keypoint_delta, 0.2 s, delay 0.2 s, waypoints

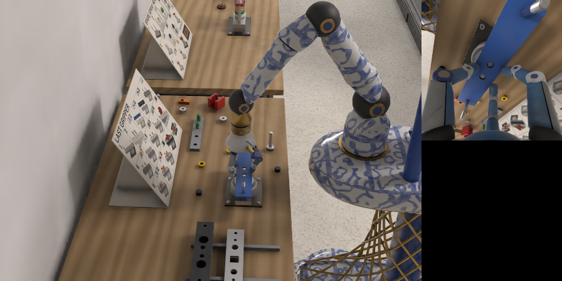R 75 1190 1446, 1 100 1, -100 1 7, 44, tips 0 -35 146, 22 17 145, -22 17 145. Base. Camera 2142, -1 60 80, 100 2 0

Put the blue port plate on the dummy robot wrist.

R501511500483500502512498500t500515496i492491496m508490496 B500500500
